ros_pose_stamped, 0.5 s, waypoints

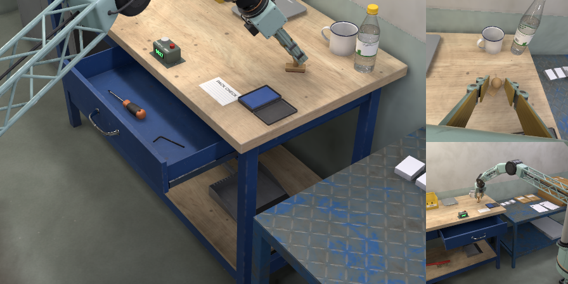R 1235 296 221, 58 -11 -81, -18 -98 0, 48. Camera 18 -1066 1399, 42 63 -65, 83 -56 -1
pose: {position: {x: 1.2348, y: 0.2962, z: 0.2215}, orientation: {x: 0.947, y: -0.084, z: 0.310, w: 0.029}}
gripper: {position: 0.0482}

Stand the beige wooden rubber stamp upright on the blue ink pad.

pose: {position: {x: 1.2365, y: 0.2963, z: 0.2204}, orientation: {x: 0.946, y: -0.083, z: 0.312, w: 0.028}}
gripper: {position: 0.0212}
